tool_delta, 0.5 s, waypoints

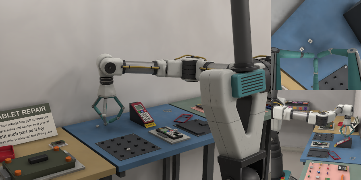R -128 604 1599, 0 100 0, 81 0 -59, 10, tips 0 -12 167, 10 6 167, -10 6 168. Base. Camera 608, 0 26 97, 100 1 0

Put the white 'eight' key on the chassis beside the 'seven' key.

R489451513500500540513t500494500i506503500m494504500 B500500500
